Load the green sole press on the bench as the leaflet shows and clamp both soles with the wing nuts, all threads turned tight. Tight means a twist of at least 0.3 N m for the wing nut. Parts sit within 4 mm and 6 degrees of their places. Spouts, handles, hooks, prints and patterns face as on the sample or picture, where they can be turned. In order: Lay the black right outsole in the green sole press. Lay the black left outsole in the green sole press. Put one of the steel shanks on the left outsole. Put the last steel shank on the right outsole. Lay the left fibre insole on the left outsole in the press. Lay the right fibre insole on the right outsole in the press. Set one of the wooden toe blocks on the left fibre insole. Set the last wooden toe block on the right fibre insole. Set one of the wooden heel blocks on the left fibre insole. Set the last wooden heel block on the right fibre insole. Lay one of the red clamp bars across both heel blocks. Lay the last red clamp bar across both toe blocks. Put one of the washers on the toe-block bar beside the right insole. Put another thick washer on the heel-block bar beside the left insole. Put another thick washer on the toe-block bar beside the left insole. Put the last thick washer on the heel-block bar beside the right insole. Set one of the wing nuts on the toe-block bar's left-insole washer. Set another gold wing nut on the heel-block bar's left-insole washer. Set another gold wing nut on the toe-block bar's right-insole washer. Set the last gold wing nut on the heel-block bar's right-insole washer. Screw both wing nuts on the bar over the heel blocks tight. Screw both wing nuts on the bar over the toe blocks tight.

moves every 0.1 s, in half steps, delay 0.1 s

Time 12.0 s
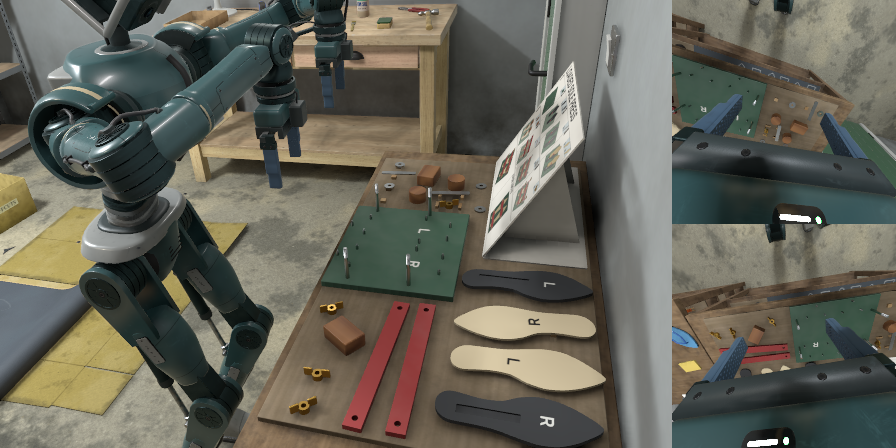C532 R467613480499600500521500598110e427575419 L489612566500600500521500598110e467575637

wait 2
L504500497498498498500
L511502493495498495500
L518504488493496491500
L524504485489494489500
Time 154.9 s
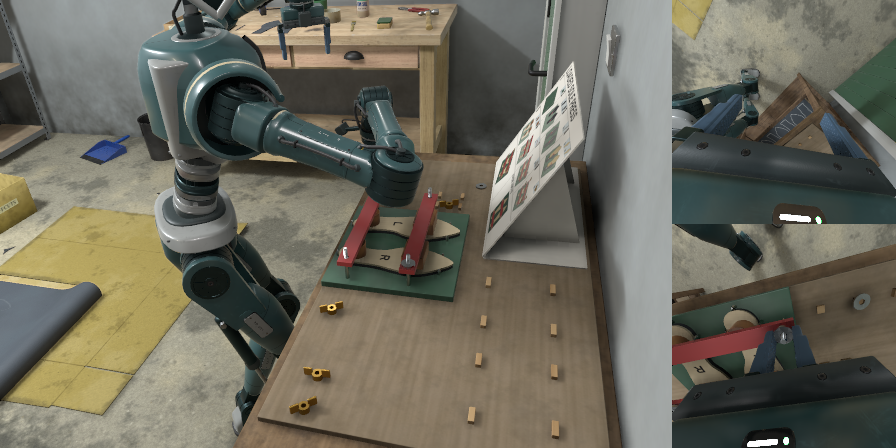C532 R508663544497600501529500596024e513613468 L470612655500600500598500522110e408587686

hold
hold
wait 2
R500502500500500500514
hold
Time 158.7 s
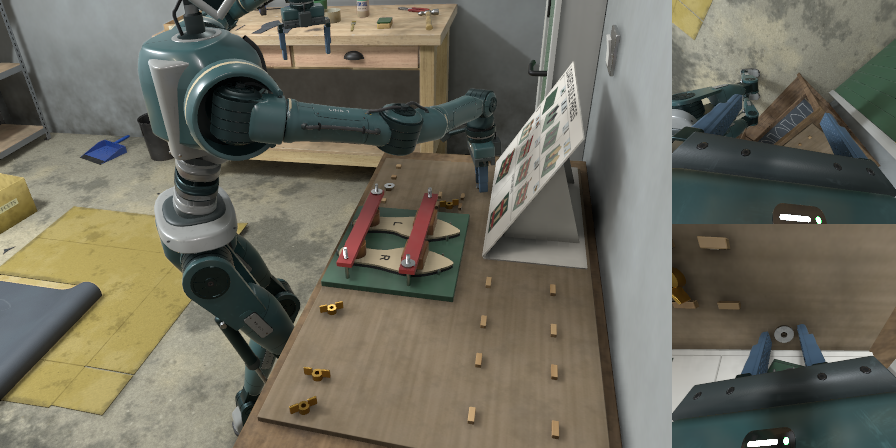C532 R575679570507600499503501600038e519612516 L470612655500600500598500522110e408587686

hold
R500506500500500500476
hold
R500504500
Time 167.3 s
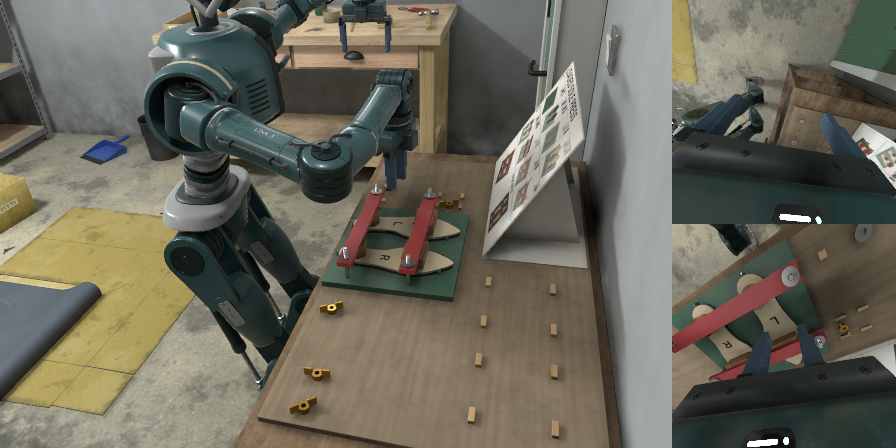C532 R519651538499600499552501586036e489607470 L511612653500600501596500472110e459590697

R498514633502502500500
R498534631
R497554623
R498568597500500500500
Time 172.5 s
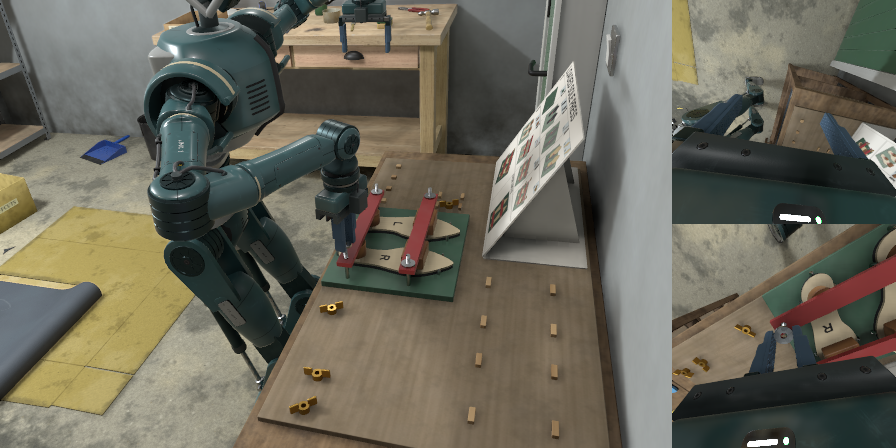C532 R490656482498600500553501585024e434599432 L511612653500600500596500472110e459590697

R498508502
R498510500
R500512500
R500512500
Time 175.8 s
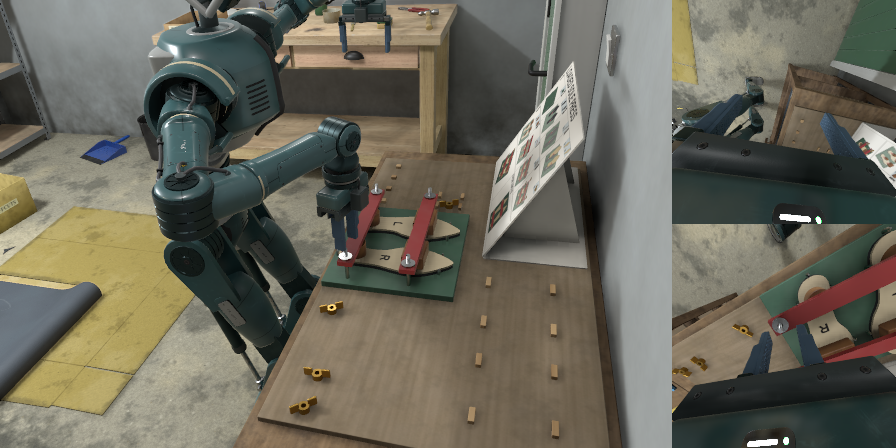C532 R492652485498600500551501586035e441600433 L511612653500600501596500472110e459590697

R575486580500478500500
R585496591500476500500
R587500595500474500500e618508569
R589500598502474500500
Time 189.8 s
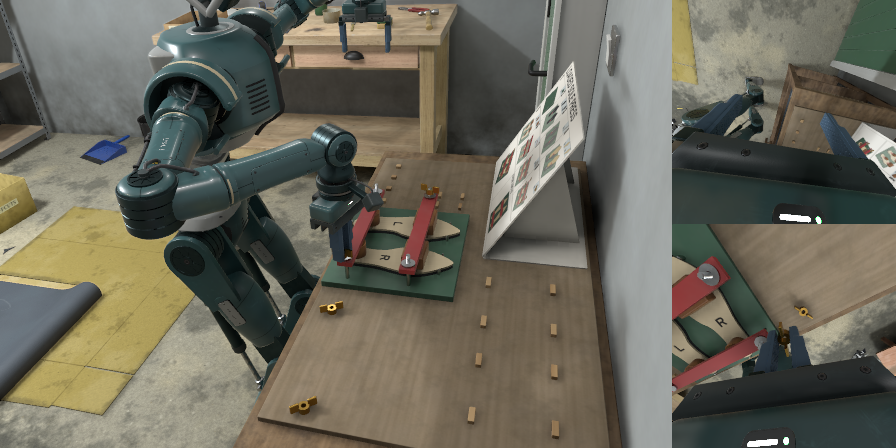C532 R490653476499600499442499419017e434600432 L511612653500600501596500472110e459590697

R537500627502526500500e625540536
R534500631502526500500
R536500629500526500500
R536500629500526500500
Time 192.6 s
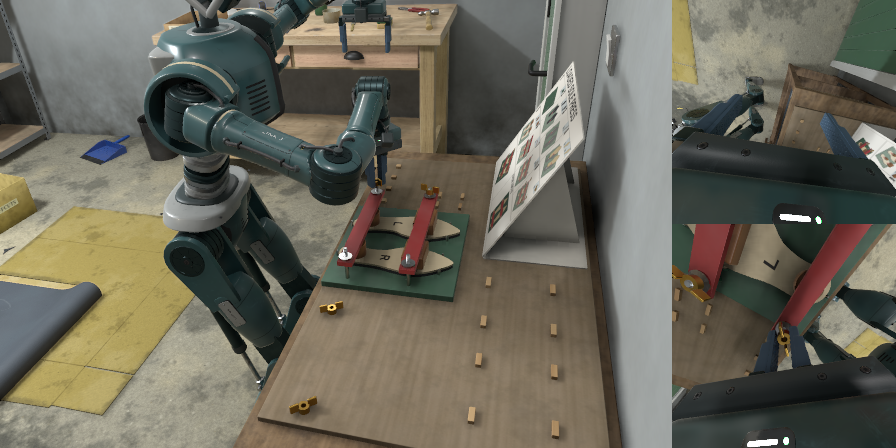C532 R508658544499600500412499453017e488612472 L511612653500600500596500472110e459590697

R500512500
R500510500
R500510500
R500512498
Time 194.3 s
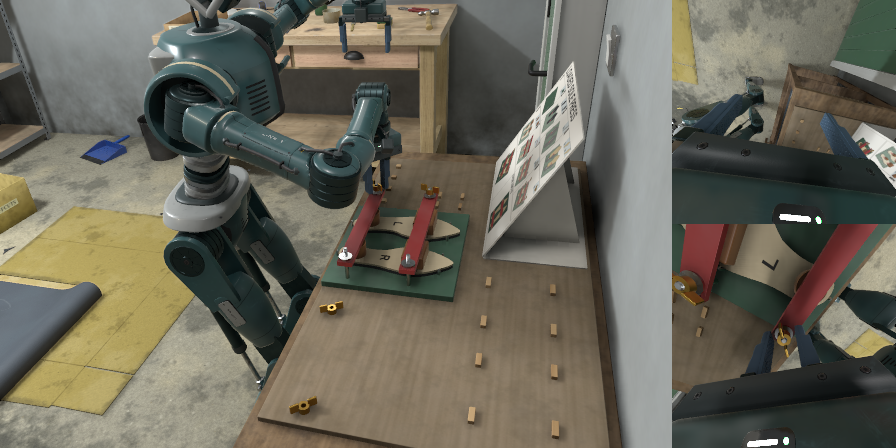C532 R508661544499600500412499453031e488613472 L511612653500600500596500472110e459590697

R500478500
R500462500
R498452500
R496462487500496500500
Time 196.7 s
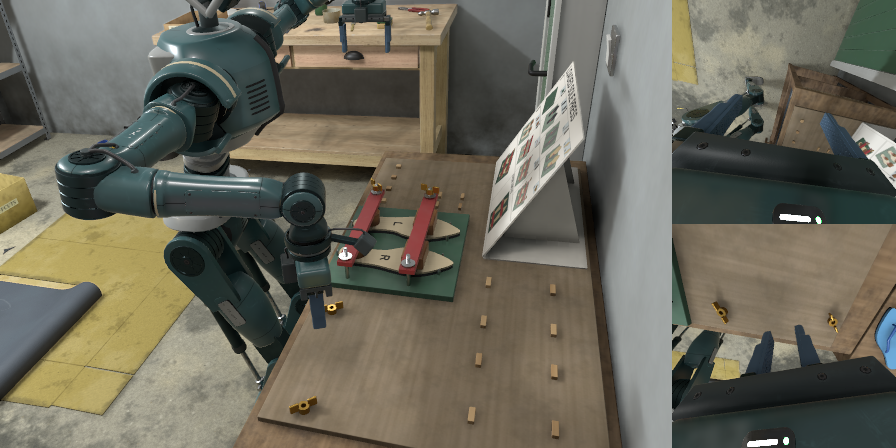C532 R476658423499600501520501402031e403589433 L511612653500600500596500472110e459590697

R473572392498466500500e513510496
R480558419498472500500
R488540450498482500500
R495520477
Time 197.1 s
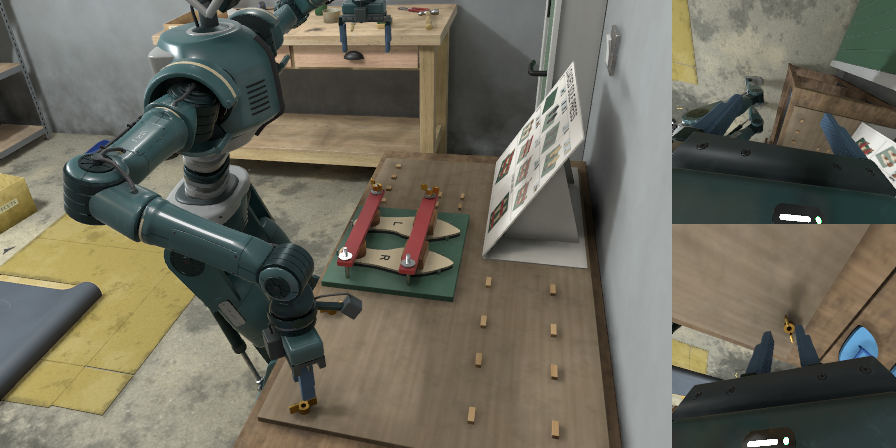C532 R471671404499600500539500408031e406591433 L511612653500600500596500472110e459590697

R501506494500496500500
R502500502500498500500
R502500502
hold
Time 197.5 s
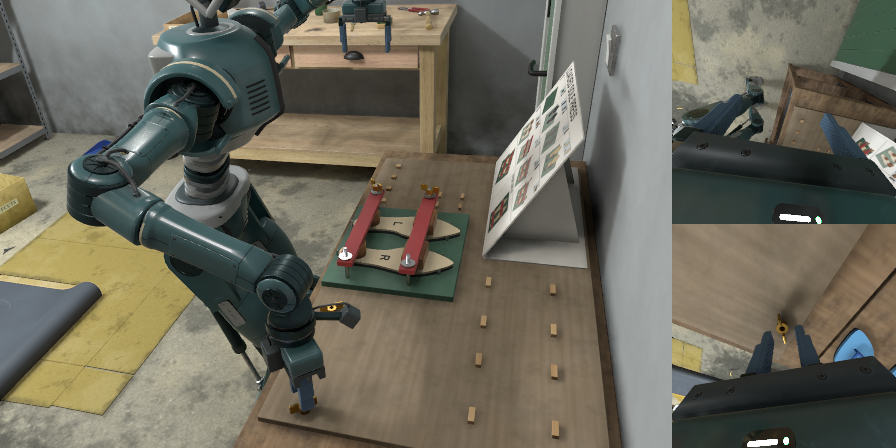C532 R471672403499600500540500409031e407591432 L511612653500600500596500472110e459590697

hold
hold
R502502502
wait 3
R498508502
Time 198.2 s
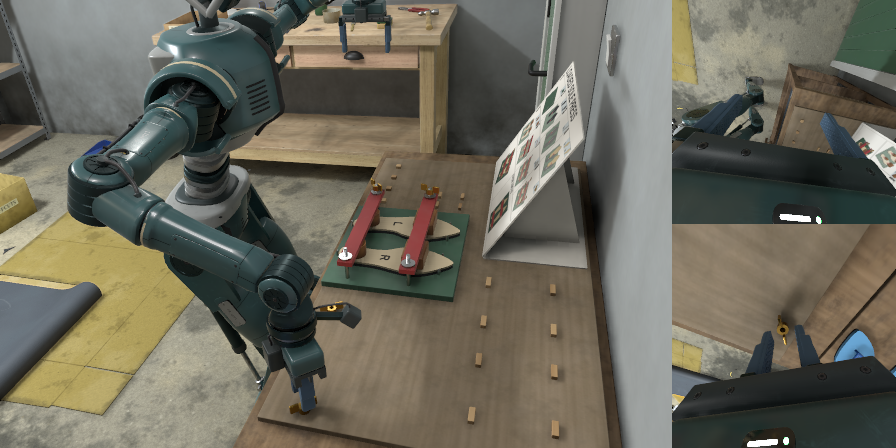C532 R471672404499600500540500409031e407591432 L511612653500600500596500472110e459590697

R498516502
R498528502
R498534502
R498526502
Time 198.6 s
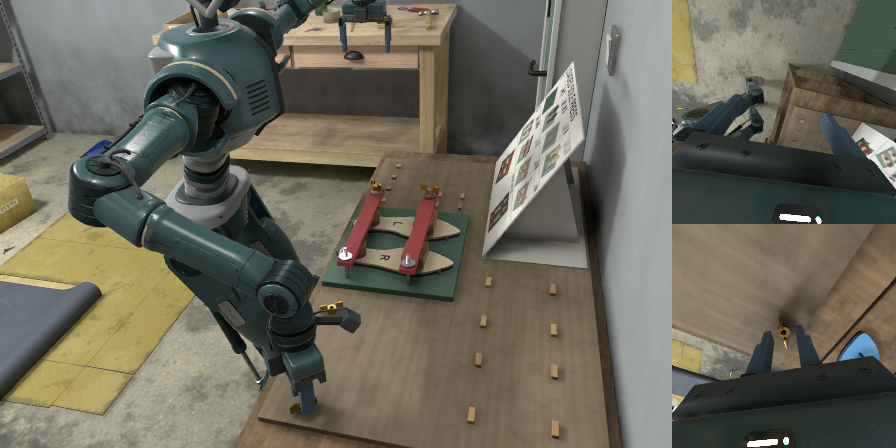C532 R470677404499600500540500409031e408592432 L511612653500600500596500472110e459590697

R500516500
R500506500
R500504500
hold
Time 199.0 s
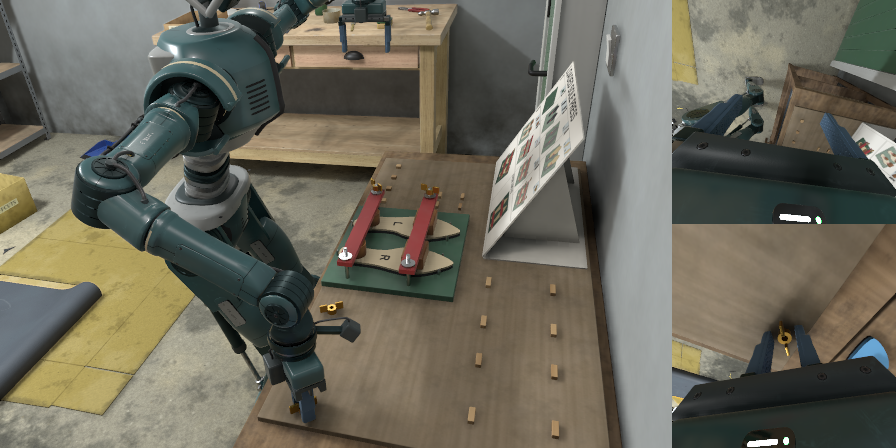C532 R470679404499600500540500409030e409592432 L511612653500600500596500472110e459590697

hold
R500504500500500500478
hold
hold
hold
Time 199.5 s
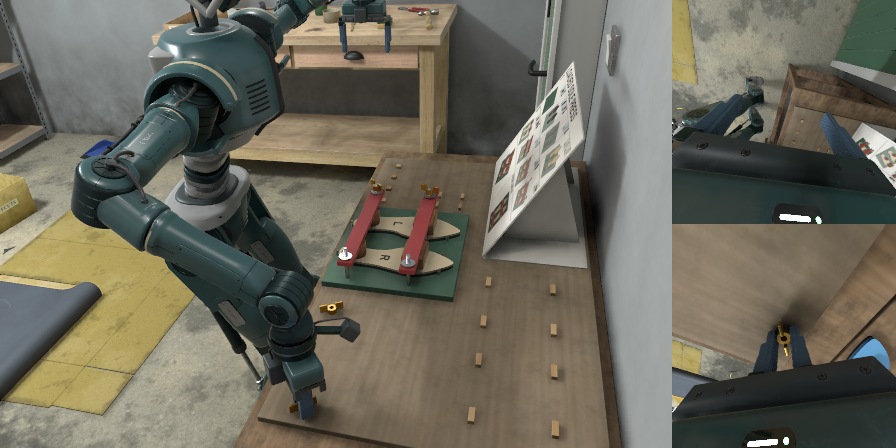C532 R470679404499600500540501409017e409592432 L511612653500600500596500472110e459590697

R500502498
hold
R502494500
R502482502500502500500
R512458516500508500500
R526434537500516500500
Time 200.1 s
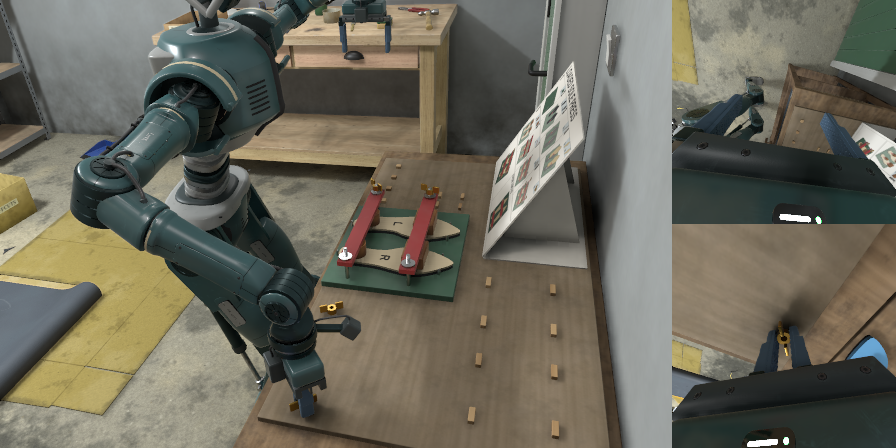C532 R471676405499600500539500408017e407591432 L511612653500600501596500472110e459590697

R544422564500526500500
R564418589500536500500
R574426604500540502500
R577442608500544502500
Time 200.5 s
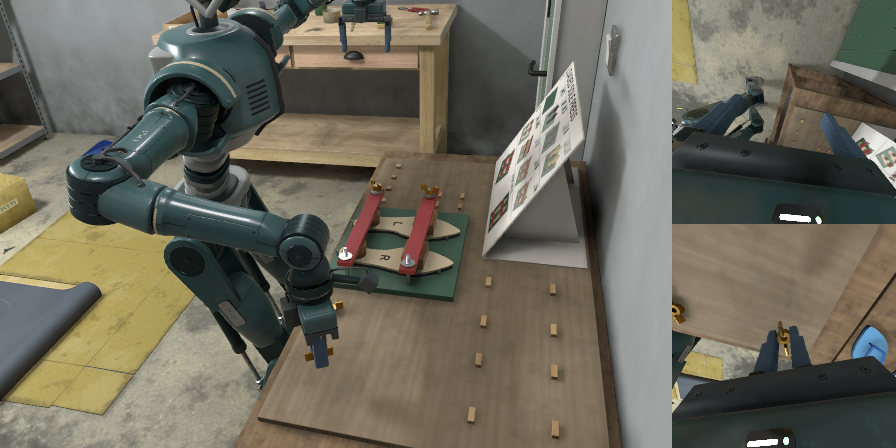C532 R482659421499600499518500402017e411592432 L511612653500600501596500472110e459590697

R579464611500546500500
R579484611500546498500
R579496611502546498500
R579500611502546500500e602520509
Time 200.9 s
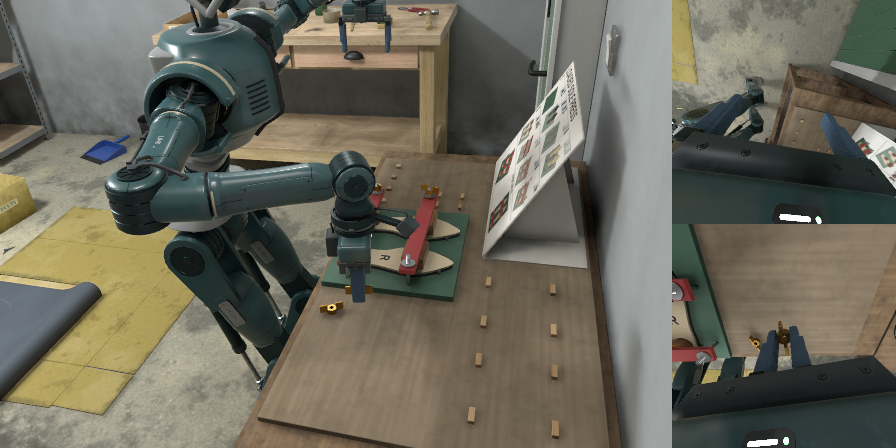C532 R499652445499600499485499401017e429597431 L511612653500600501596500472110e459590697

R577504606500544500500
R571508597500542500500
R557514580502534498500
R538514553500522498500
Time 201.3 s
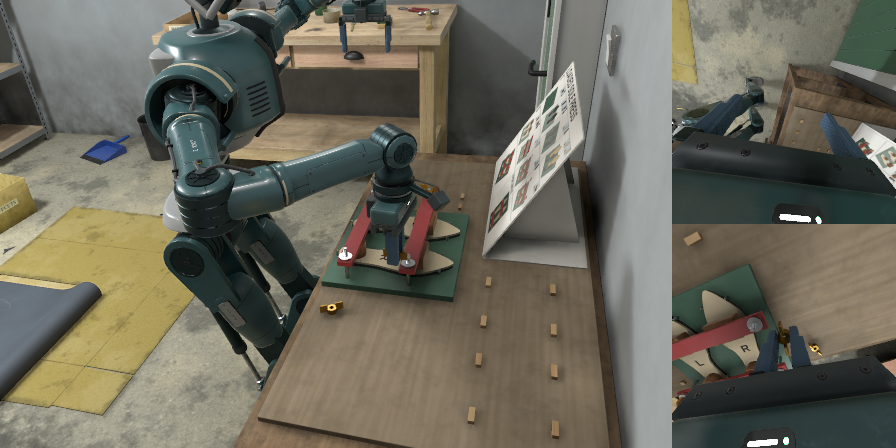C532 R515654468498600500454499411017e450601436 L512612653500600501596500472110e459591697

R519510529500512500500
R507504509500506500500
hold
hold
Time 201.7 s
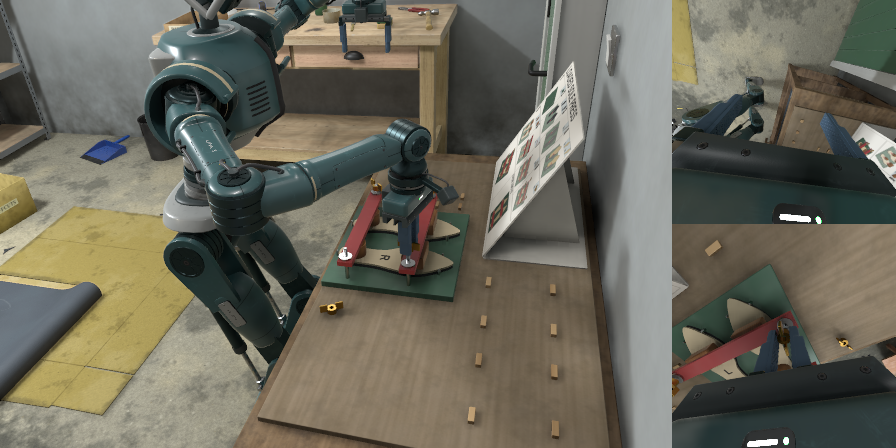C532 R519655473499600499447499415017e454602438 L511612653500600501596500472110e459591697

hold
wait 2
R498500500
hold
hold
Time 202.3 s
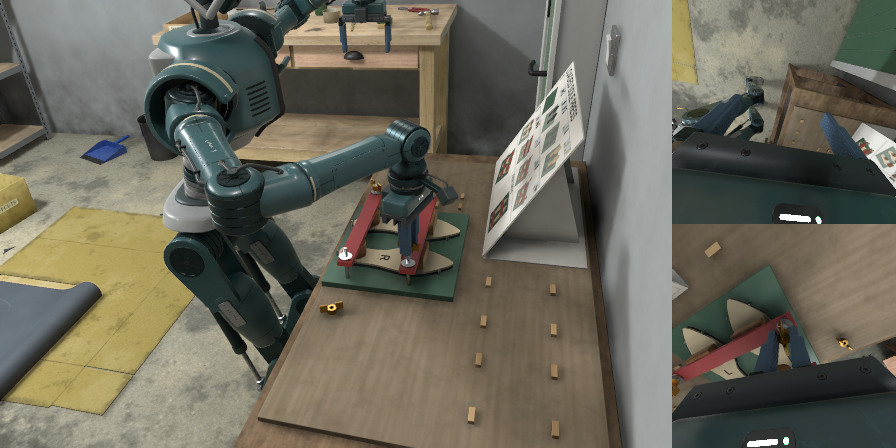C532 R519655473499600499447499415017e453602438 L511612653500600500596500472110e459591697

hold
R500502500
R500506500
R500510500
R500512500
R500512500
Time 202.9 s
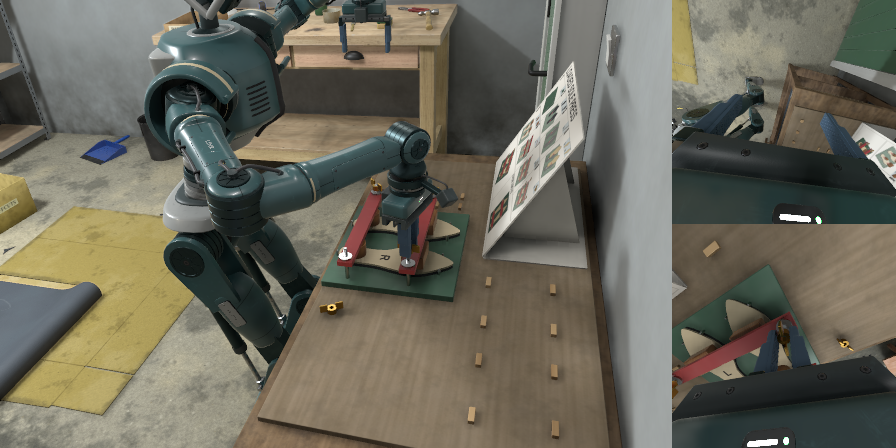C532 R519657473499600499447499415017e453603438 L511612653500600500596500472110e459591697

R500512500
R500512500
R500514500
R500512500
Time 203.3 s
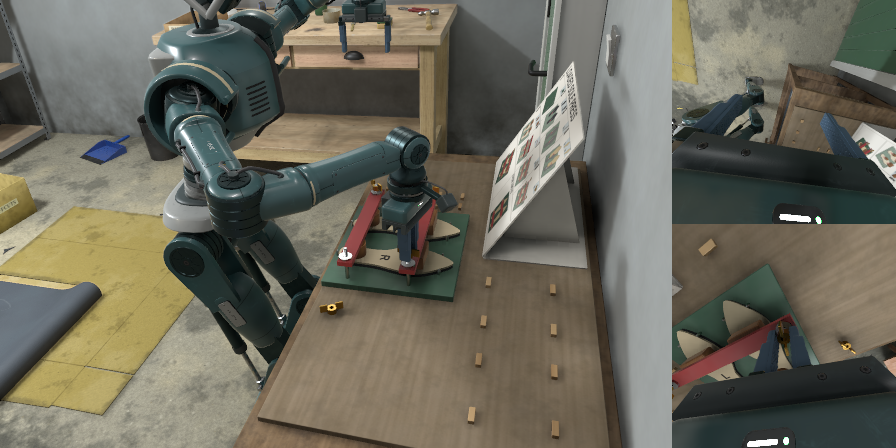C532 R519660473499600499447499415017e453604438 L511612653500600500596500472110e459591697

R500510500
R500510500
R502510500
R502512500
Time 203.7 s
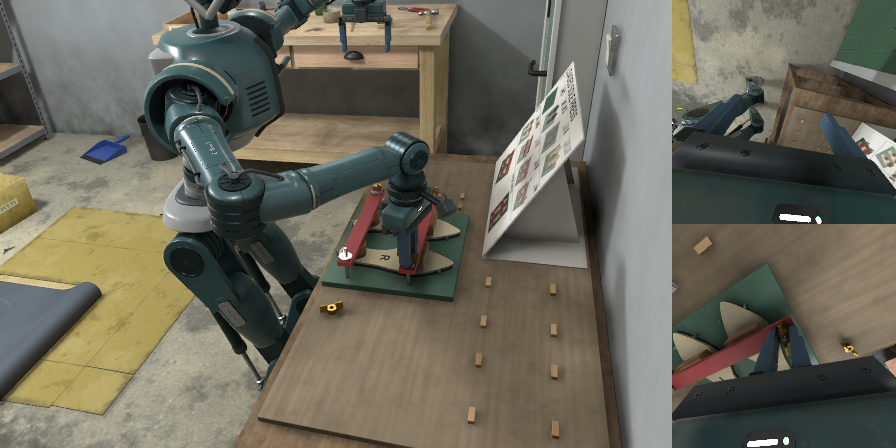C532 R519661473499600500447499415017e453604438 L511612653500600500596500472110e459591697

R502500500
hold
hold
hold
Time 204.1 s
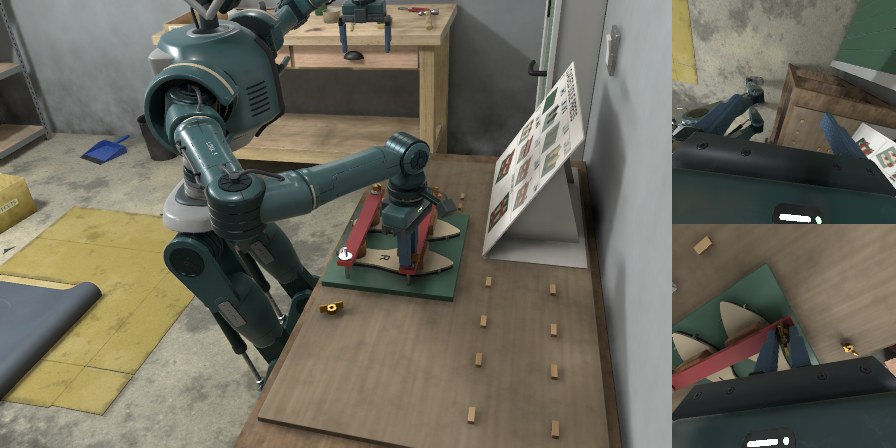C532 R519661473499600500447499415017e453604438 L511612653500600501596500472110e459591697

hold
hold
R502502500500500500513
hold
hold
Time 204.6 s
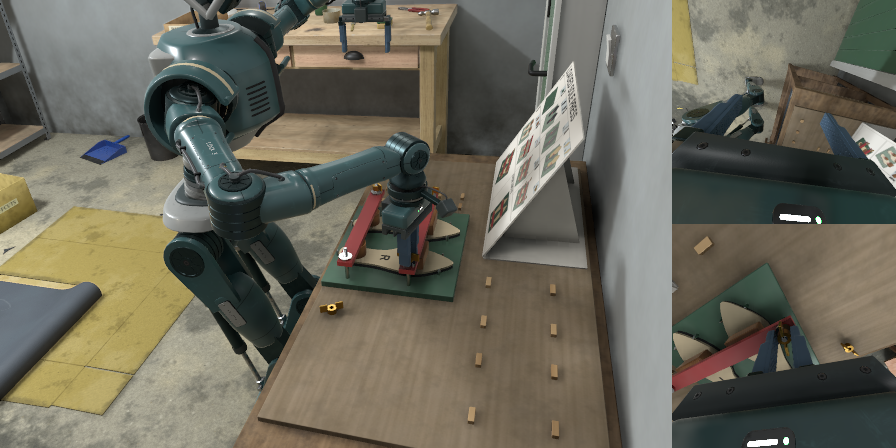C532 R519661473499600500447499415028e453604438 L511612653500600500596500472110e459591697

hold
R498496500
R500484500
R500470498
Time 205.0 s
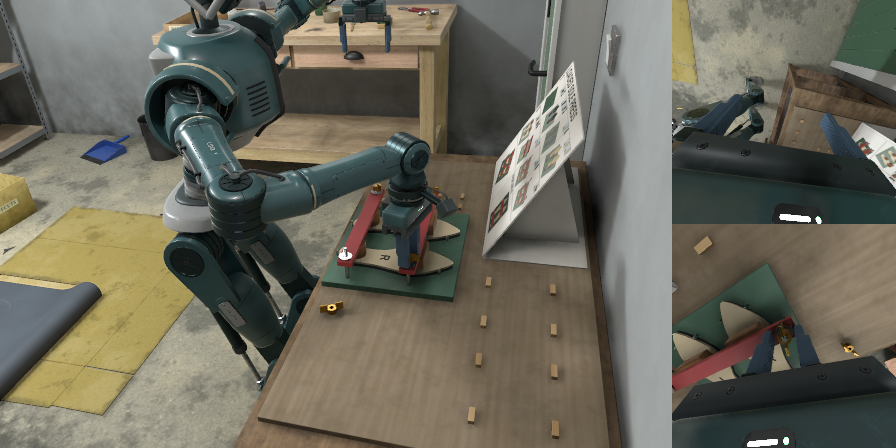C532 R519660473499600500447499415030e453604438 L511612653500600500596500472110e459591697

R500450500
R494440499500498500500
R480452496500488500500
R459476487500476500500
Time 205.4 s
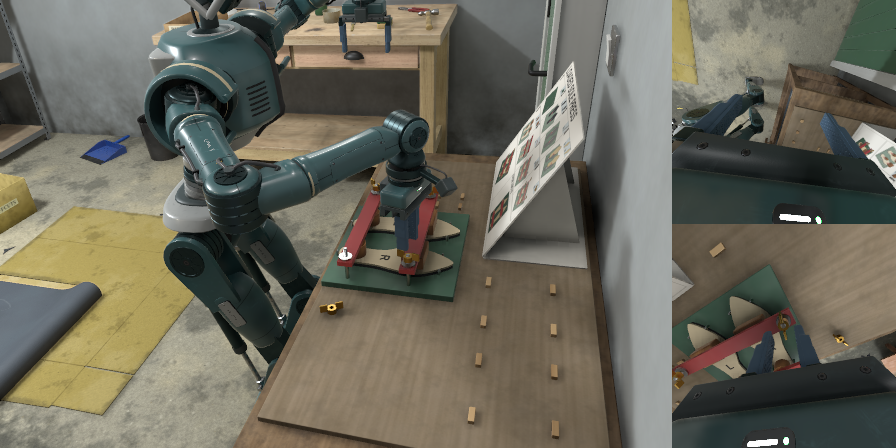C532 R517649473499600500450499413030e452600437 L511612653500600500596500472110e459591697

R429506475500456500500
R397534467500436500500
R380558461500426502500
R382572463502428502500
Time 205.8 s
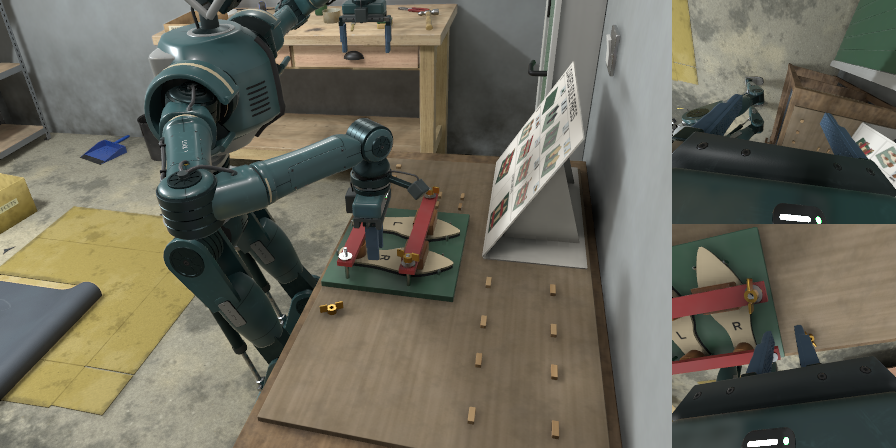C532 R496655466499600499491499400030e430598431 L511612653500600500596500472110e459591697

R407576470502442500500
R438570480500460500500
R469552490500480502500
R490534497500494502500
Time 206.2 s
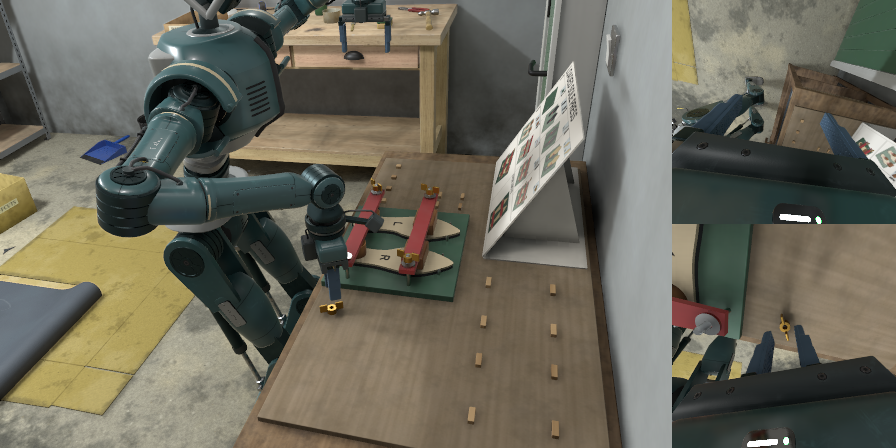C532 R481670461499600500523500403030e416595431 L511612653500600500596500472110e459591697

hold
R500504500500500500500
hold
hold
R498508500
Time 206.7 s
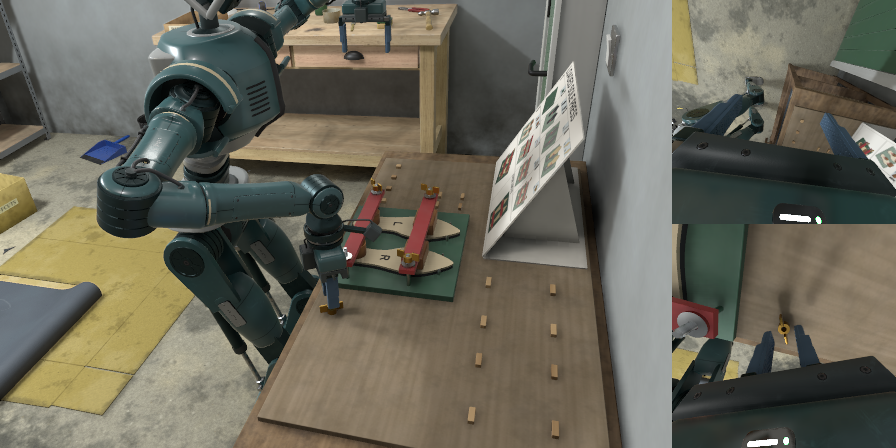C532 R481672461499600500524500403030e416596431 L511612653500600500596500472110e459591697

R498518500500502500500
R500528500
R500534502
R498528502
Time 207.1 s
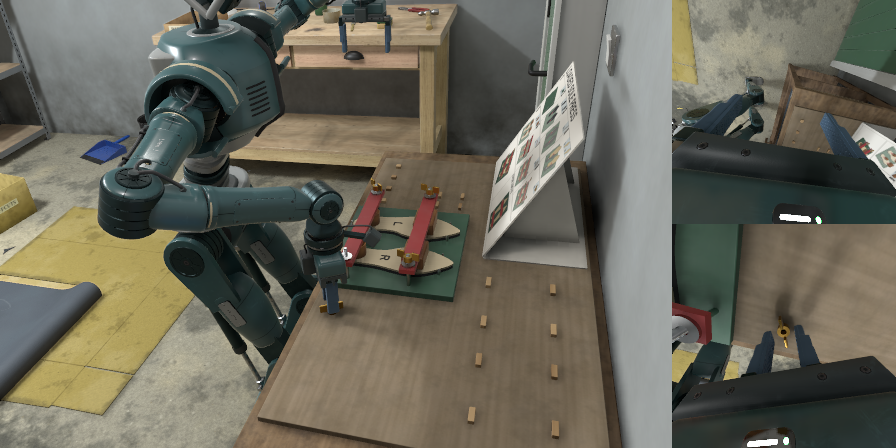C532 R481676461499600500523500403030e418597431 L511612653500600500596500472110e459591697

R500514500
R500506500
hold
hold
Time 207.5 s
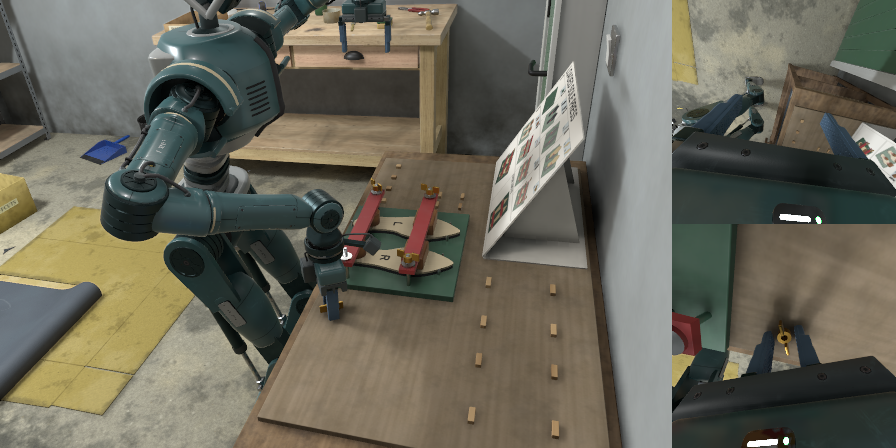C532 R481679461499600500523500403030e418597431 L511612653500600500596500472110e459591697

R500504500500502500479
hold
hold
hold
hold
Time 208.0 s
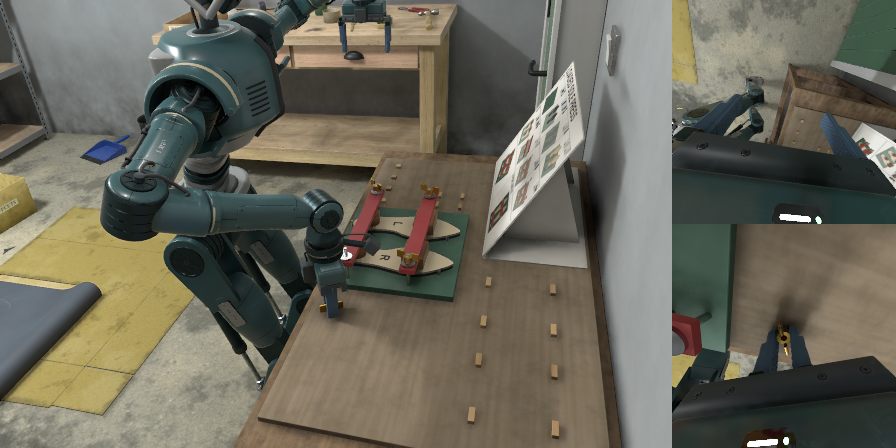C532 R481679461499600500522500402017e418597431 L511612653500600500596500472110e459591697

hold
R500496498
R500482498
R500458500
R498434502
R501422506500502500500
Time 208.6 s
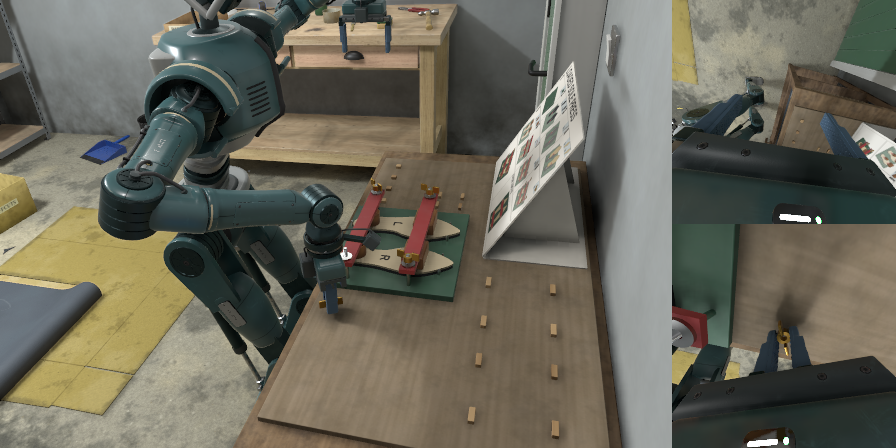C532 R481672461499600500522500402017e415595431 L511612653500600501596500472110e459591697

R506420515500510500500
R514428532500524500500
R521444555500538502500
R528468568500546502500
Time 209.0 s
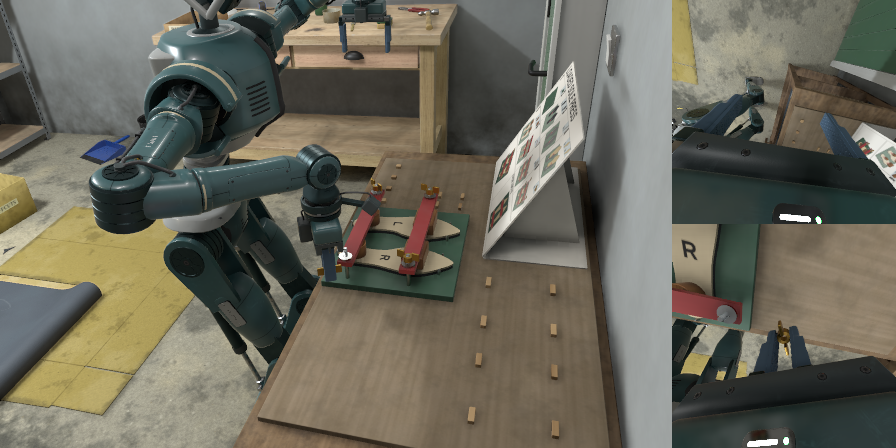C532 R483656466499600500509500400017e419595431 L511612653500600501596500472110e459591697

R530496570500550500500e576516501
R525510560500544500500
R517512540500530498500
R509512523502516498500
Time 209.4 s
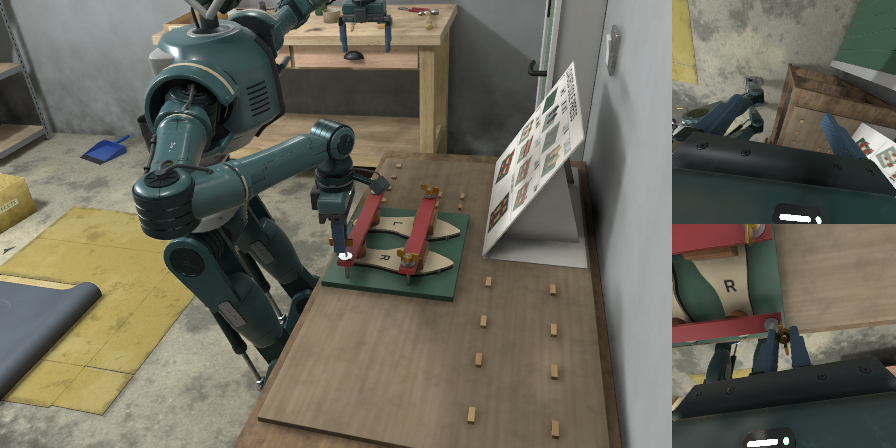C532 R489655480499600499476499403017e433599432 L512612653500600501596500472110e459591697

R503506508502506500500
hold
R500500500
hold
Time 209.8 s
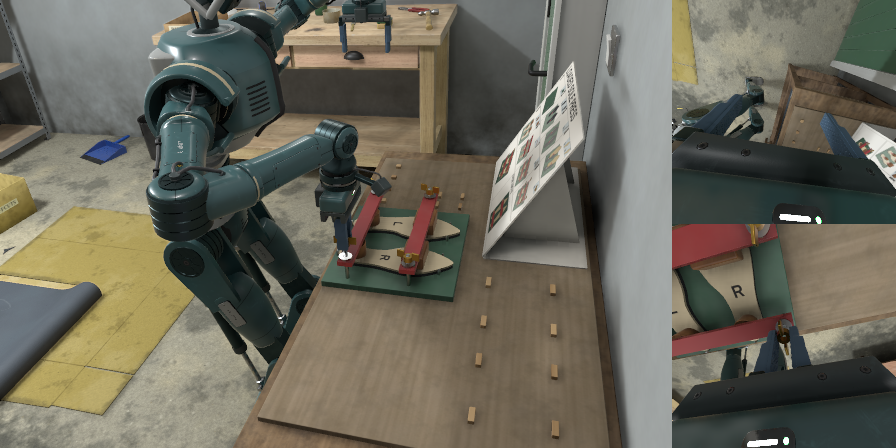C532 R489656482499600500472500404017e434599432 L511612653500600500596500472110e459591697

R500502500
R500504500
R500508500
R500510500
R500510500
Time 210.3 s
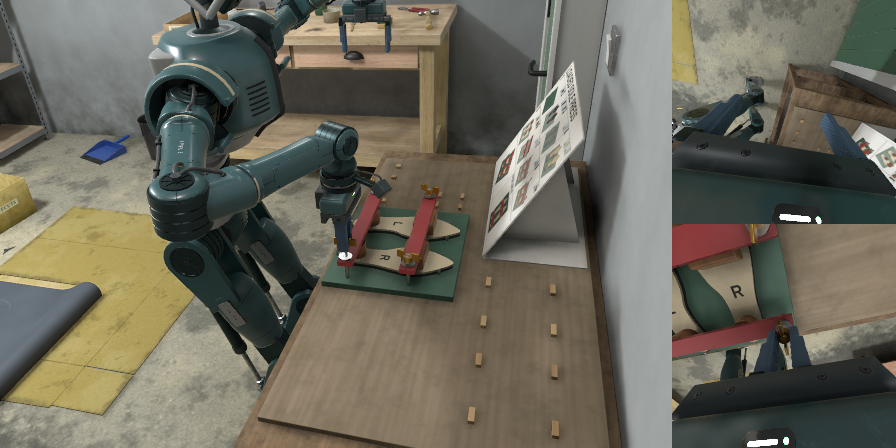C532 R489657482499600500472500404017e434600432 L511612653500600500596500472110e459591697

R500512500
R500512500
R500510500
R500510500
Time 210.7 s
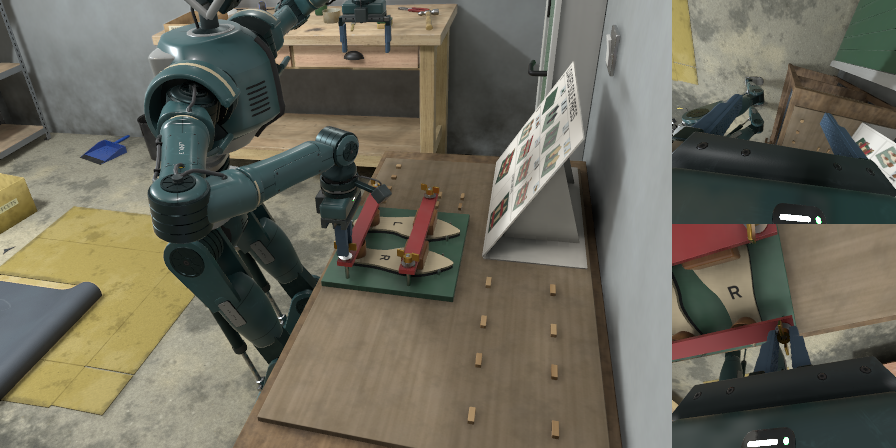C532 R489660482499600500472500404017e434600432 L511612653500600500596500472110e459591697

R500512500
R500512500
R500512500
R500500500
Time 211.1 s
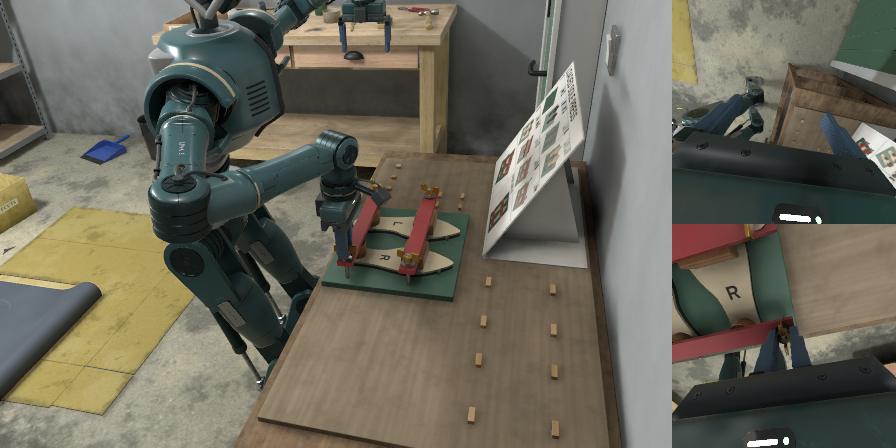C532 R489661482499600500472500404017e434601432 L511612653500600500596500472110e459591697

hold
hold
hold
hold
hold
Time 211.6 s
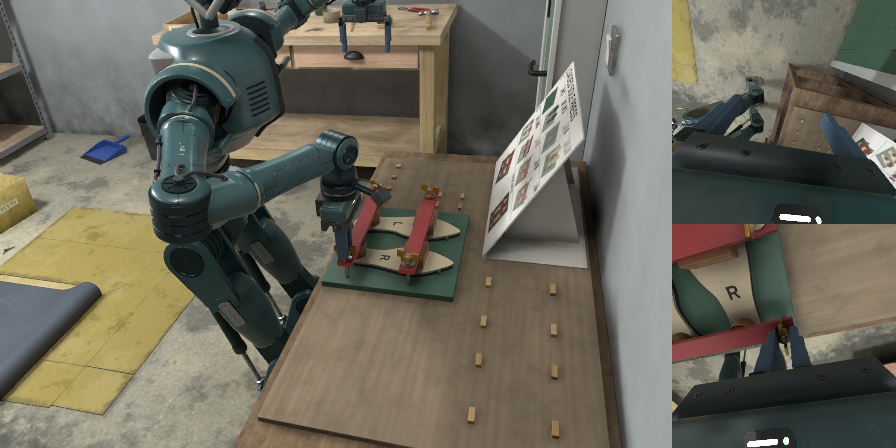C532 R489661482499600500472500404017e434601432 L511612653500600500596500472110e459591697

R502500500500500500536 L498500486500500500460
R502498500 L496500465500502500460
R500488500e500500498 L492500436500504500460e533486490
R500474500e500496500 L489500412500506500460
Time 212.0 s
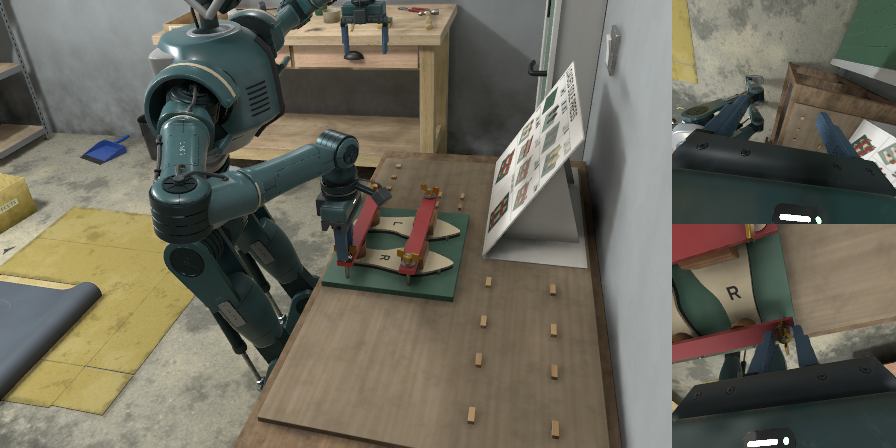C532 R489660482499600500472500404036e434601432 L511612645500600501596500471087e464589696

R498458498500494500500e496486498 L487498394500508500466
R498450498500482500500 L486502383500508500500
R499462494500458500500 L485502381498508500500
R499480492500434500500 L485500379498508502500e589462436
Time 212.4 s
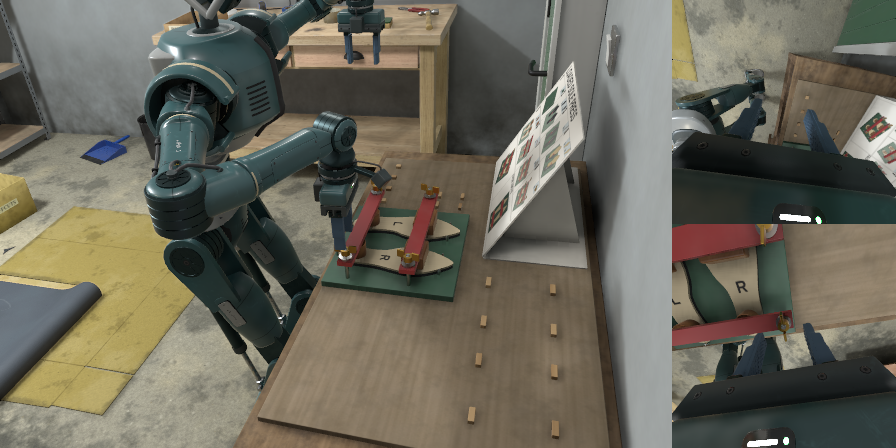C532 R489651482499600500488500401053e433598432 L507612621501600501594500465053e482583687

R501494488500412500500 L485502379498508502500e582450426
R501498488500398500500 L485510379500506500500e579454415
R499500488500392500500 L485532379500508500500e580476405
R500500486500394500500 L487554379498508500500e575492399
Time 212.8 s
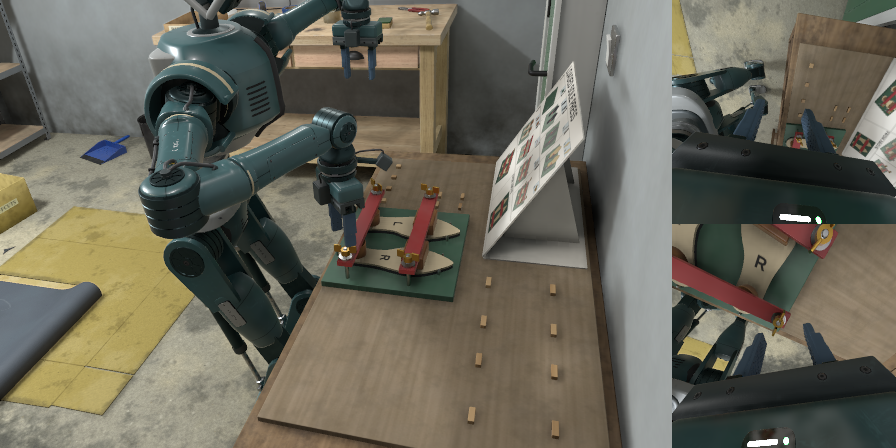C532 R489650479499600500557501418053e432597431 L504615594500600502591501460053e500575668

R500500486500394500500 L487570379498508500500
R499502488500392500500 L487580379498508500500
R499502488500392500500 L487586379498508500500
R499500488500392500500 L487586379498506500500
